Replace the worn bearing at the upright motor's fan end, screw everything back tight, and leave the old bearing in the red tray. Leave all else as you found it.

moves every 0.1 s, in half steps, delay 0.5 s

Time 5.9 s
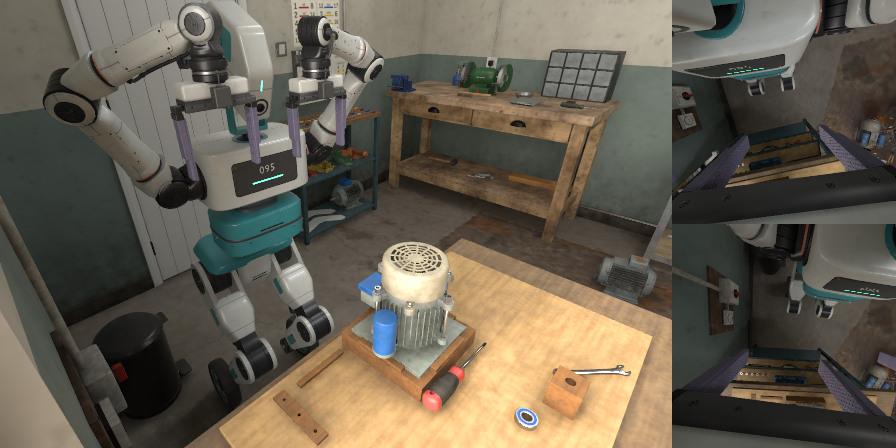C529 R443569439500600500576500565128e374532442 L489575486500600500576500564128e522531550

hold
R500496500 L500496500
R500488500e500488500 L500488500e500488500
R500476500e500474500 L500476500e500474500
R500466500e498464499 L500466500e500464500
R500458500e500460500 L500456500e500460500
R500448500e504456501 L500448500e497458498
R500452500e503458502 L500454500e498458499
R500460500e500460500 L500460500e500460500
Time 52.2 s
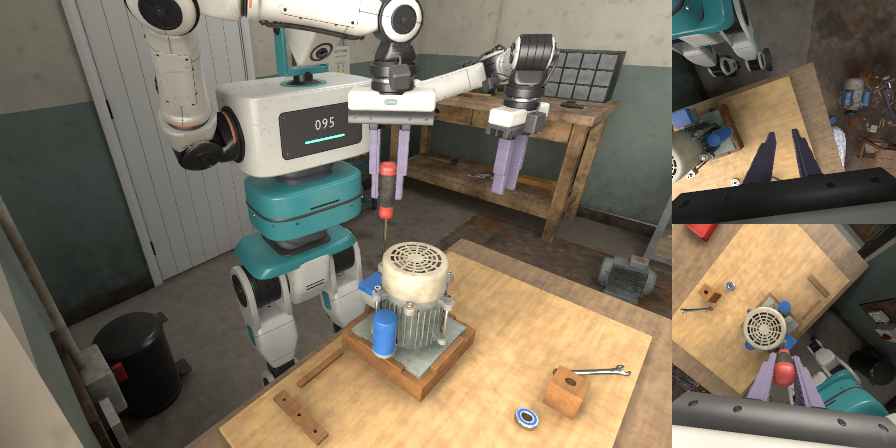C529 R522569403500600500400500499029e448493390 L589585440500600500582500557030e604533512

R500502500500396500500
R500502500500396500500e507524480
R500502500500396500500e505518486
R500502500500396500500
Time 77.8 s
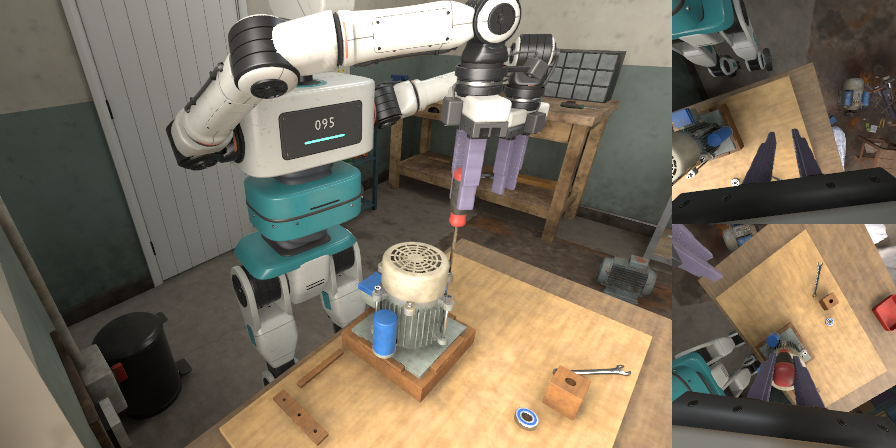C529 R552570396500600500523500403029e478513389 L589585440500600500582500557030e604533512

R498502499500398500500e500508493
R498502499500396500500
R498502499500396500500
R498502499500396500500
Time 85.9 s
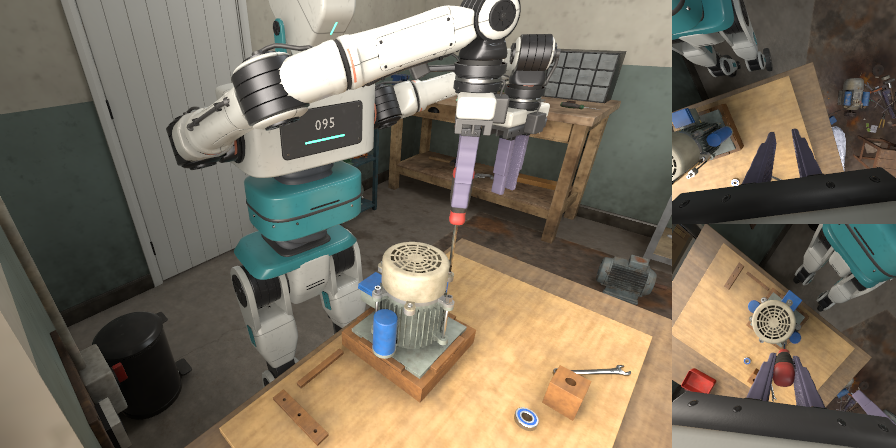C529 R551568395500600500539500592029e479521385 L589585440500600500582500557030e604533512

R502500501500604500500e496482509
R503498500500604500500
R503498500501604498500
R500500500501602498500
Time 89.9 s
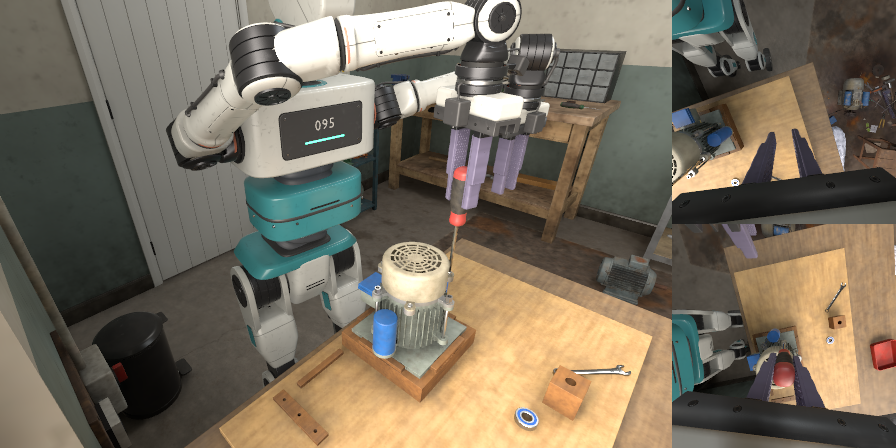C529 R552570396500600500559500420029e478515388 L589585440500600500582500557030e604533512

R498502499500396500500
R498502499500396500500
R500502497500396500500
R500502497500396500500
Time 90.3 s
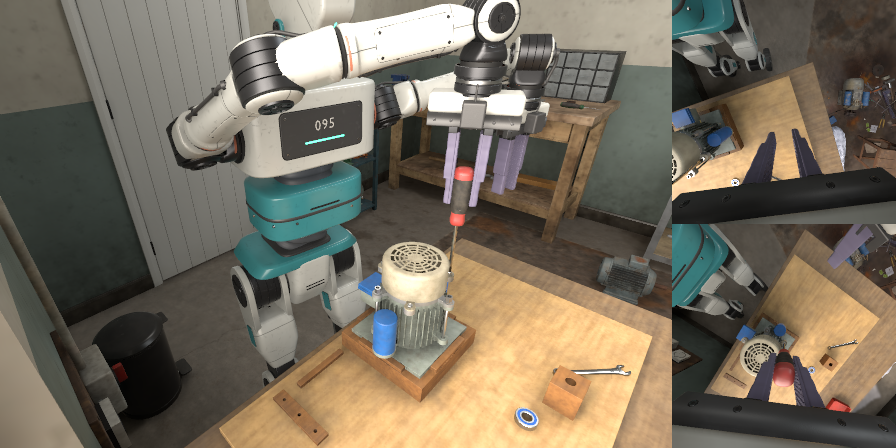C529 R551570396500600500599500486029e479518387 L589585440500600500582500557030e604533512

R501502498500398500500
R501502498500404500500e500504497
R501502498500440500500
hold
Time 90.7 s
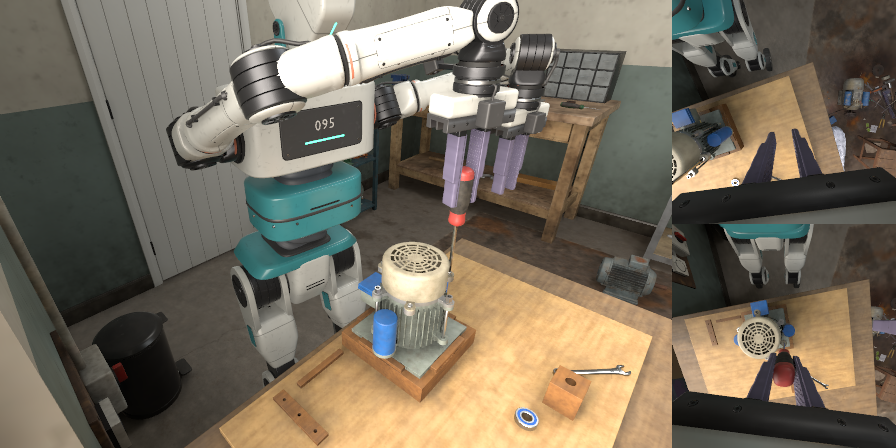C529 R551570396500600500579500561029e479521385 L589585440500600500582500557030e604533512

hold
hold
R500496500
R500490500500508500500
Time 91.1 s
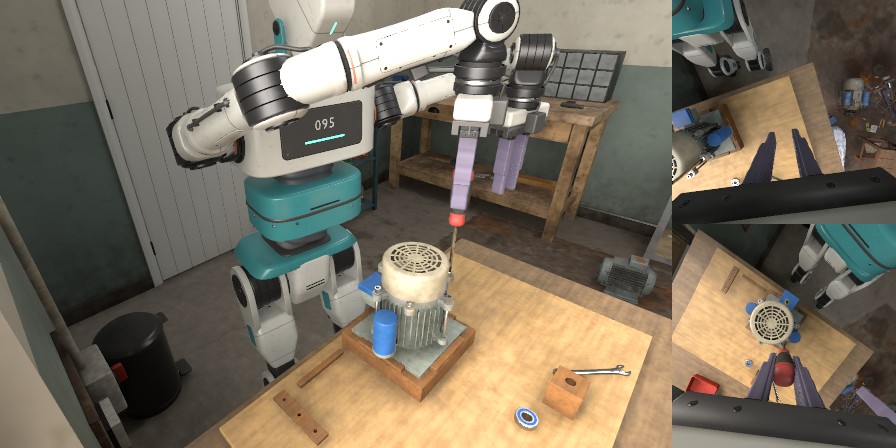C529 R551570395500600500526500596029e479522385 L589585440500600500582500557030e604533512

R500490500500544500500
R500496503500584500500
R500500503500600500500
R502500501500602500500
R502498501500604500500
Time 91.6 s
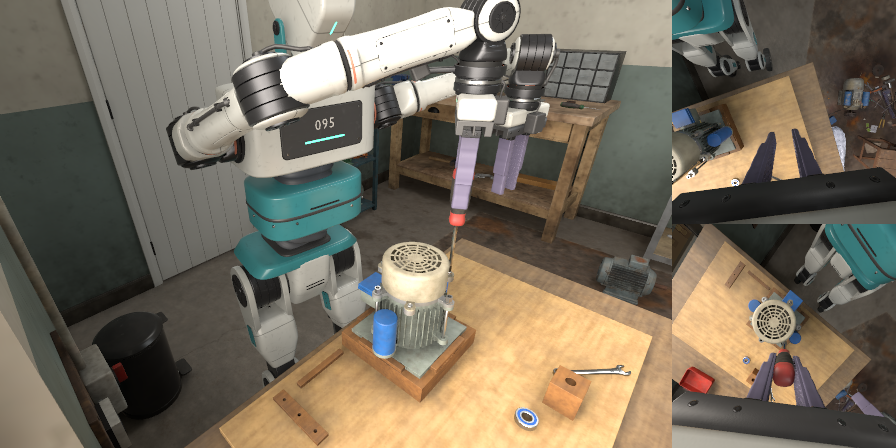C529 R551569395500600500528500596029e480522385 L589585440500600500582500557030e604533512

R502498501501604498500
R502500501500602497500
R500500500500602500500e496482509
R501498498500604500500
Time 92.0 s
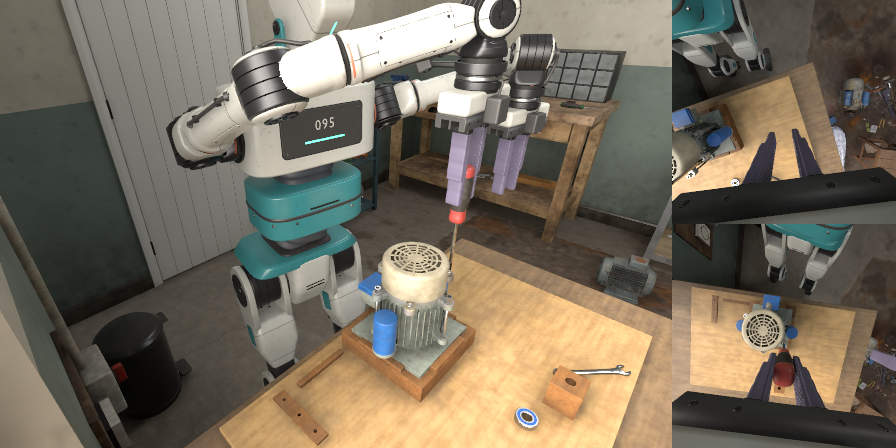C529 R551568396500600500583500556029e479520386 L589585440500600500582500557030e604533512

R503498500500604500500
R503500500500602500500
R501500498500602500500
R501500498500604500500
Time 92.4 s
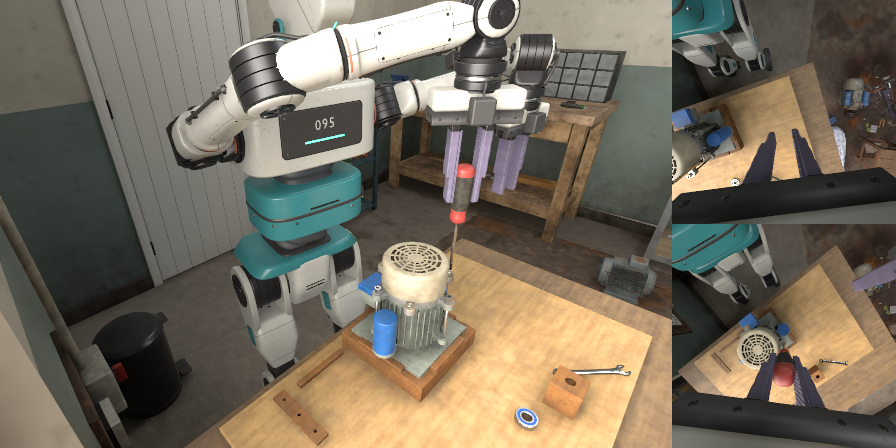C529 R551568396500600500598500480029e478517387 L589585440500600500582500557030e604533512

R500500500500604500500
R501498498500604500500
R501498498498604499500e495480511
R498500499498602499500
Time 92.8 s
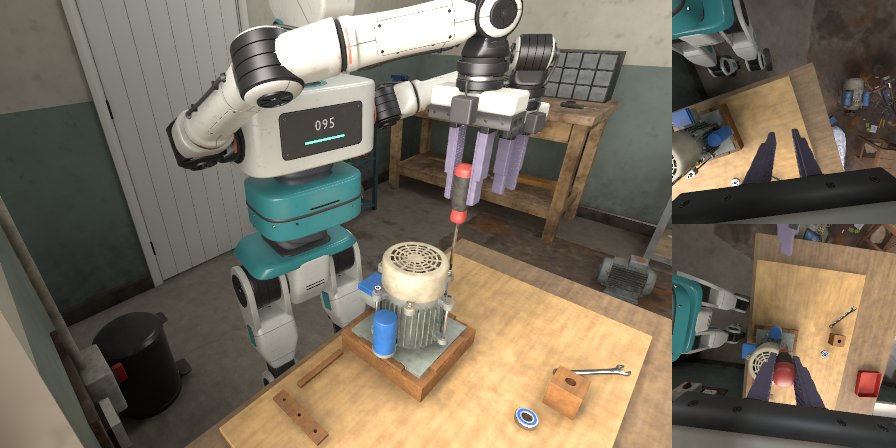C529 R552568395500600500554500416029e478514389 L589585440500600500582500557030e604533512

R498500499500602500500
R498500499501604498500
R500498497500604500500
R498498499500604500500e497482518
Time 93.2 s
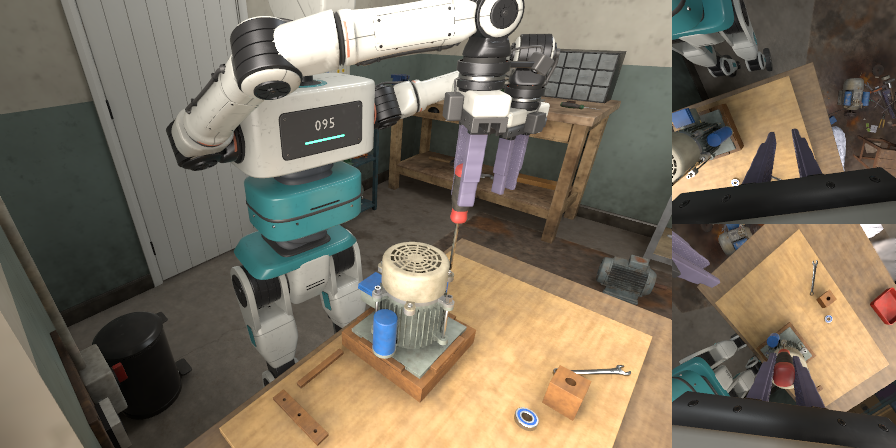C529 R552568395500600500478500403029e478511391 L589585440500600500582500557030e604533512

R498500499500602500500
R498500499500602500500
R498500499500596500500
R499506502500560500500
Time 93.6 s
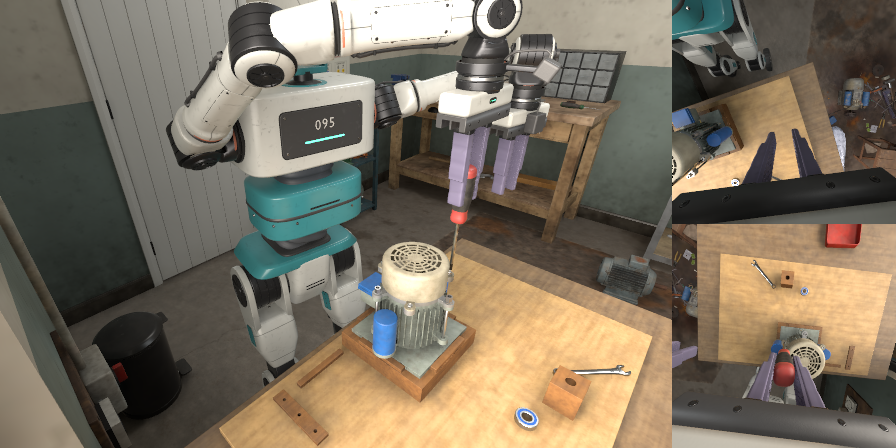C529 R552568395500600500415500448029e477508393 L589585440500600500582500557030e604533512

R499510502
R500508500
R501504498500494500500
R501502498500456500500
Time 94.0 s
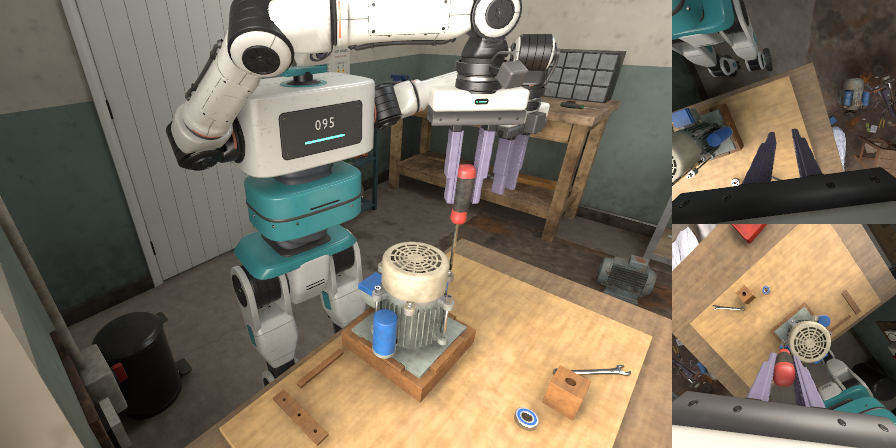C529 R552568395500600500402500522029e476505396 L589585440500600500582500557030e604533512

R503502500500416500500
R503502500500398500500e502512487
R503502500500396500500
R502502501500396500500
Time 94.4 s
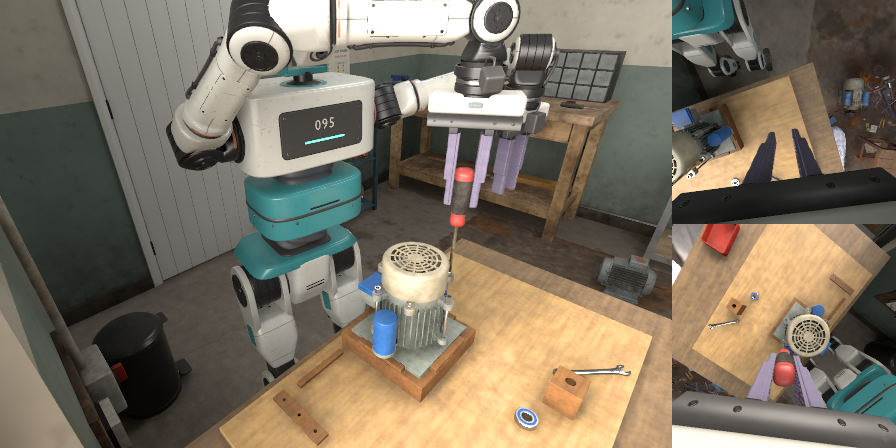C529 R551570395500600500404500529029e476505396 L589585440500600500582500557030e604533512

R502502501500396500500
R500502500501396498500
R500502500501396498500
R502502501500396500500
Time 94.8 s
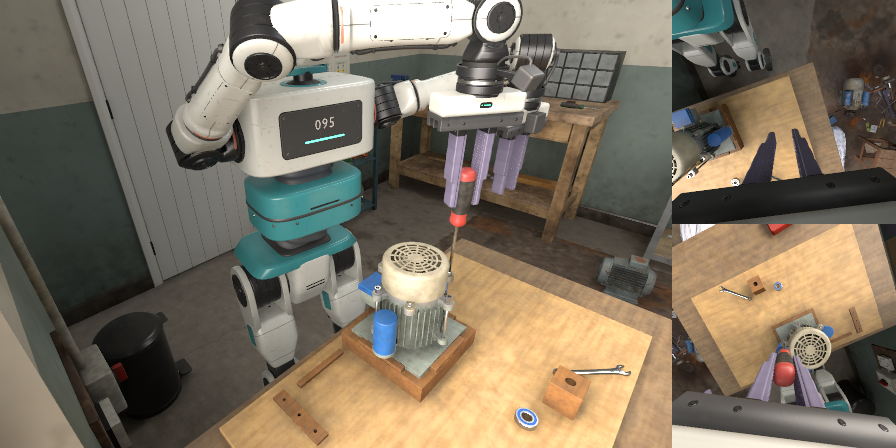C529 R552570395500600500408500460029e477508394 L589585440500600500582500557030e604532512

R502502501500396500500
R502502501500396500500e500512493
R500502500500396500500
R500502500500396500500
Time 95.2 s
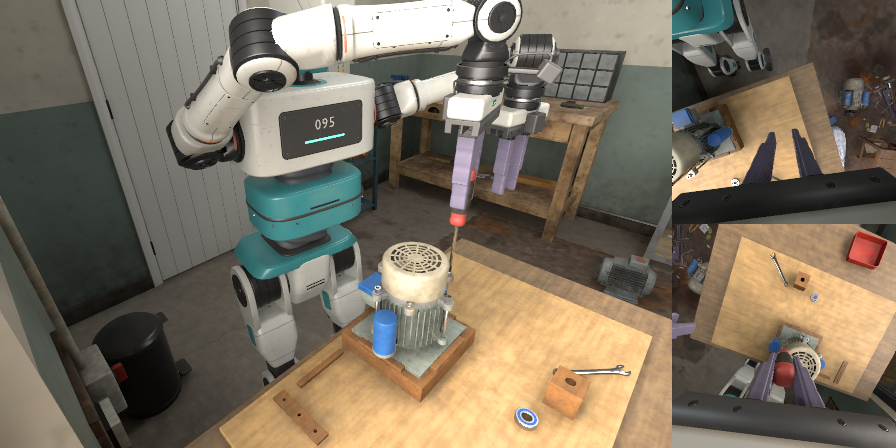C529 R552569395500600500465500406029e477511390 L589585440500600500582500557030e604533512

R500502500500396500500
R500502500500398500500
R498502499500398500500
R498502499500396500500
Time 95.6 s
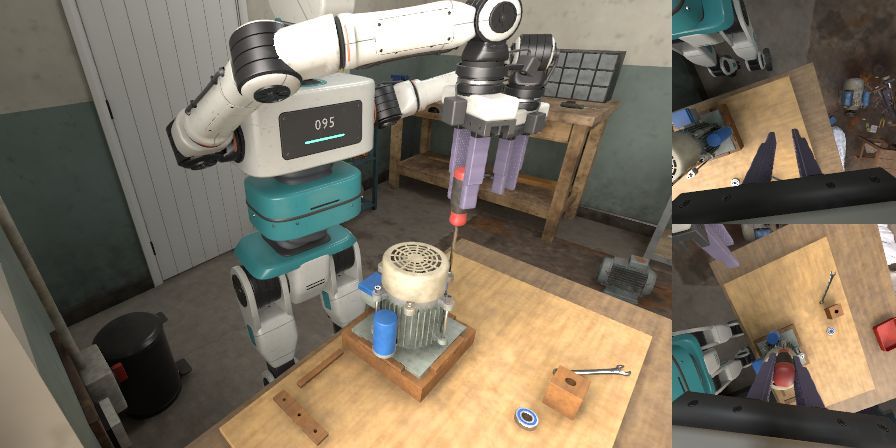C529 R552569396500600500542500409029e478514389 L589585440500600500582500557030e604533512

R498502499500396500500
R498502499500396500500e499508494
R498502499500396500500
R498502499500398500500
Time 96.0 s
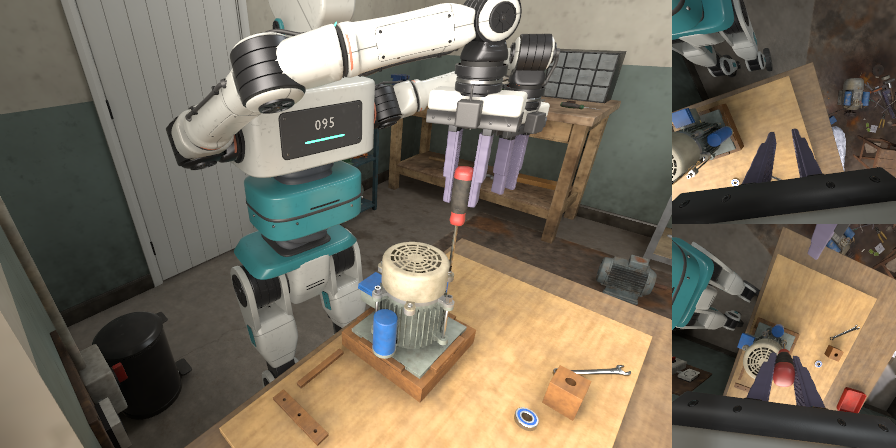C529 R552569396500600500594500466029e479518387 L589585440500600500582500557030e604533512

R500502497500398500500
R500502497500396500500
R501502498500404500500
R501502498500440500500
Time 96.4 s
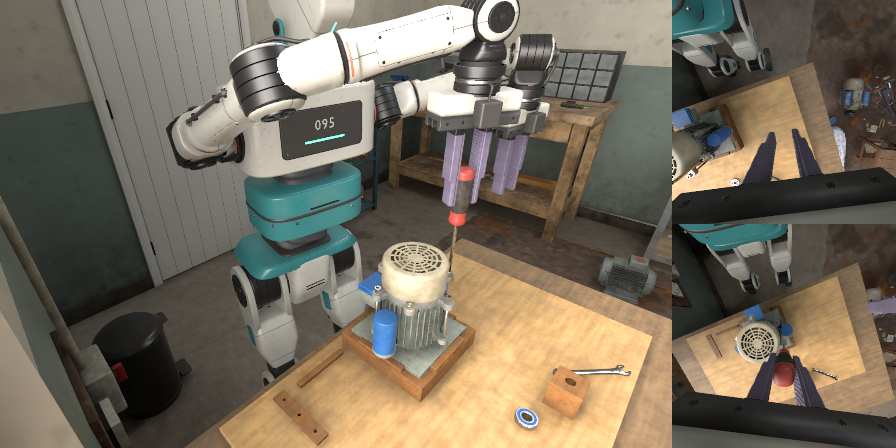C529 R551569396500600500590500544029e479520385 L589585440500600500582500557030e604533512

hold
hold
hold
R500496500
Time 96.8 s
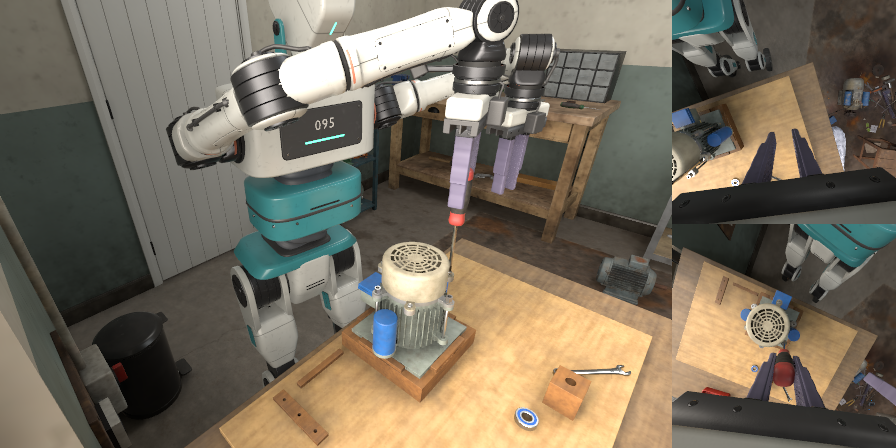C529 R551569395500600500534500594029e479523384 L589585440500600500582500557030e604533512

R500490500500508500500
R502490501500544500500
R500496503500584500500
R500500503500600500500e495484504
R502500501500602500500
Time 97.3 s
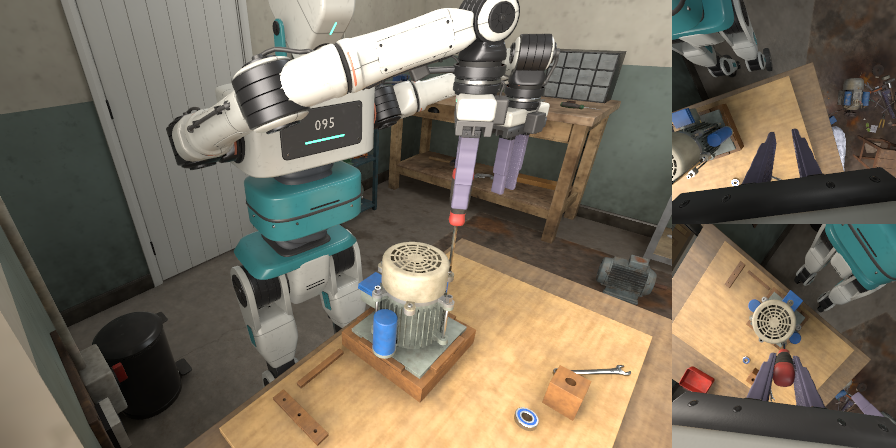C529 R551569395500600500525500597029e480523384 L589585440500600500582500557030e604533512

R500498500500604500500
R502500501500604500500
R503500500501604498500
R502500501501602498500
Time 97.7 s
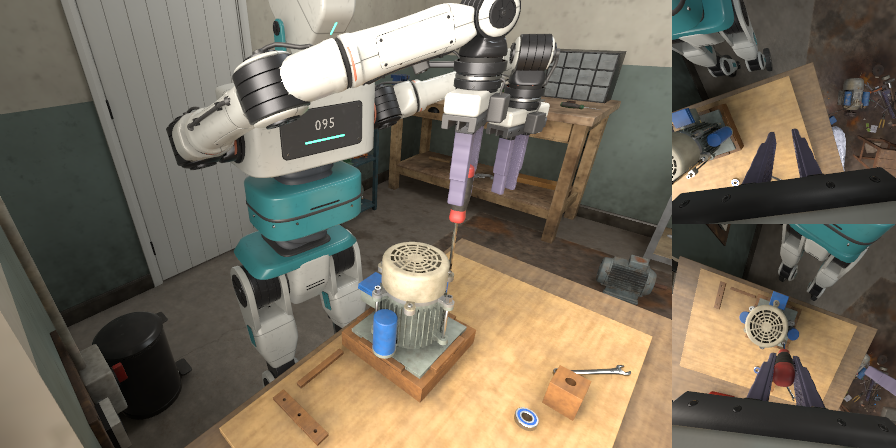C529 R551568396500600500571500571029e479520385 L589585440500600500582500557030e604533512

R500498500500602500500
R501498498500604500500e499482512
R503498500500604500500
R503500500500604500500
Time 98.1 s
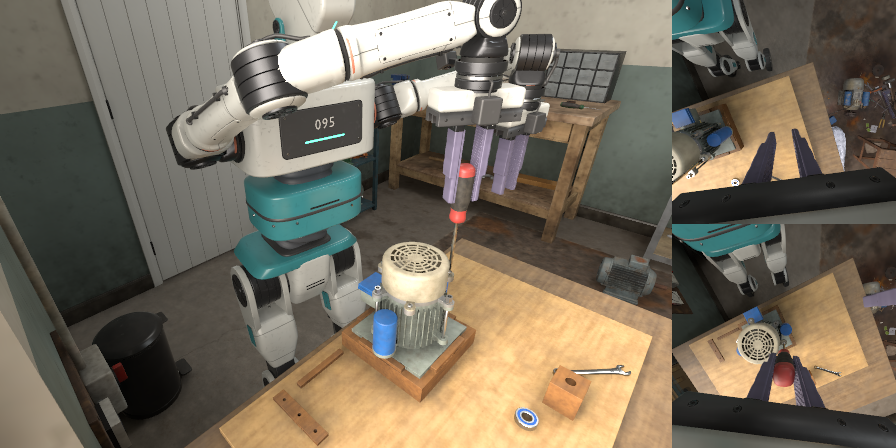C529 R552568396500600500600500499029e479518386 L589585440500600500582500557030e604533512

R501500498500602500500
R500500497500602500500
R501500498498604499500
R500498500498604499500e496480512
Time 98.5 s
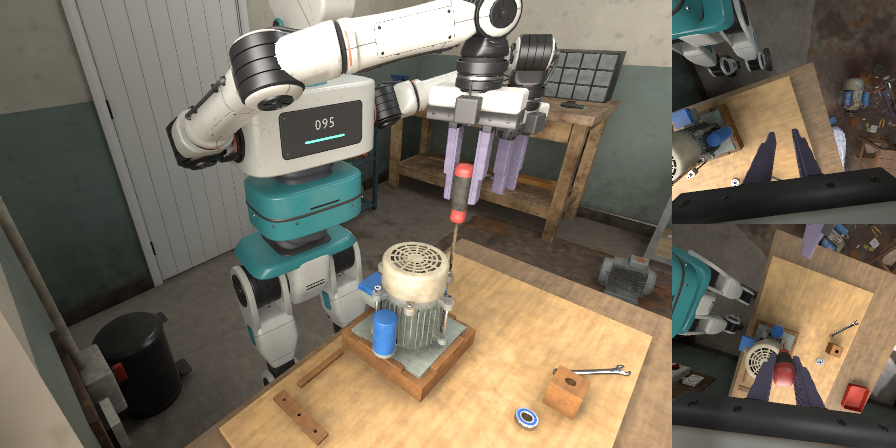C529 R552568396500600500569500428029e478515388 L589585440500600500582500557030e604533512

R498500499500602500500
R500500497500602500500
R498500499500604500500
R498498499500604500500
